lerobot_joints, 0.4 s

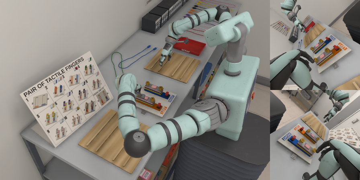R joints 101 85 -86 122 136 -55 -18, 424 -164 1002, 0 0 -100, 17 99 0, 41, tips 13 3 97, 13 76 99, 6 37 62. L joints 71 81 -50 120 132 -72 -7, 424 174 1001, 0 0 -100, -17 99 0, 41, tips 13 -3 97, 13 -76 99, 6 -37 62. Torso joints 210. Base. Camera 11 926 1847, 36 -64 -68, -87 -50 1
{"right_j1.pos": 100.9, "right_j2.pos": 84.9, "right_j3.pos": -86.3, "right_j4.pos": 121.6, "right_j5.pos": 136.1, "right_j6.pos": -54.8, "right_j7.pos": -18.1, "right_grip.pos": 51, "right_thumb_x.pos": 12.9, "right_thumb_y.pos": 2.9, "right_thumb_z.pos": 97.4, "right_index_x.pos": 12.8, "right_index_y.pos": 76.0, "right_index_z.pos": 98.5, "right_middle_x.pos": 5.5, "right_middle_y.pos": 36.9, "right_middle_z.pos": 62.2, "left_j1.pos": 71.1, "left_j2.pos": 80.7, "left_j3.pos": -49.6, "left_j4.pos": 120.4, "left_j5.pos": 132.3, "left_j6.pos": -72.0, "left_j7.pos": -6.8, "left_grip.pos": 50, "left_thumb_x.pos": 12.7, "left_thumb_y.pos": -2.9, "left_thumb_z.pos": 97.0, "left_index_x.pos": 12.9, "left_index_y.pos": -75.7, "left_index_z.pos": 98.6, "left_middle_x.pos": 5.6, "left_middle_y.pos": -36.8, "left_middle_z.pos": 62.4, "t1.pos": 210.2, "forward.pos": 0.0, "left.pos": 0.0, "turn_left.pos": 0.0}

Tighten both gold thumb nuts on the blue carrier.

{"done": true}
